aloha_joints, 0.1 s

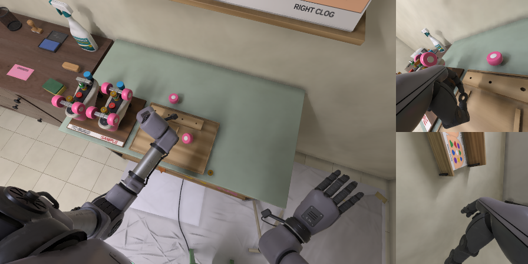R joints -26 0 136 123 21 -151, 444 -256 299, 75 -49 -44, 58 16 80, 96, tips 15 -12 123, 26 105 124, 5 106 125, -16 106 122, -40 102 103. L joints -6 3 97 -31 -77 71, 400 383 74, 1 -1 -100, -40 -92 0, 8, tips 15 -29 108, 22 -61 110, 5 -45 64, -12 -42 57, -28 -40 52. Torso joints 602. Base. Head 33 69. Camera 207 30 869, 30 20 -93, 54 -84 0
[-0.106, 0.060, 1.694, -0.539, -1.339, 1.238, 0.09, 0.015, -0.029, 0.108, 0.022, -0.061, 0.110, 0.005, -0.045, 0.064, -0.012, -0.042, 0.057, -0.028, -0.040, 0.052, -0.461, 0.008, 2.373, 2.155, 0.365, -2.634, 1.00, 0.015, -0.012, 0.123, 0.026, 0.105, 0.124, 0.005, 0.106, 0.125, -0.016, 0.106, 0.122, -0.040, 0.102, 0.103, 0.602, 0.000, 0.000, 0.000, 0.575, 1.201]

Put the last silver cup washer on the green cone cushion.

[-0.086, 0.176, 1.810, -0.440, -1.533, 1.283, 0.00, 0.016, -0.034, 0.107, 0.022, -0.057, 0.108, 0.005, -0.045, 0.064, -0.011, -0.041, 0.058, -0.027, -0.040, 0.052, -0.461, 0.006, 2.373, 2.153, 0.364, -2.636, 1.00, 0.015, -0.012, 0.123, 0.026, 0.105, 0.124, 0.005, 0.106, 0.125, -0.016, 0.106, 0.122, -0.040, 0.102, 0.103, 0.602, 0.000, 0.000, 0.000, 0.572, 1.200]
